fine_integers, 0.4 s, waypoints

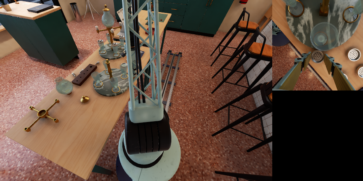R 323 -544 49, 0 0 -100, 70 -72 0, 57. Base. Camera 9 140 727, 24 -58 -78, -93 -38 0
32333,-54369,4879,29073,11840,3,5683,0,0,0

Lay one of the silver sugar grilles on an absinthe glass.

33337,-53550,20323,29087,11849,3,5324,3,3,1
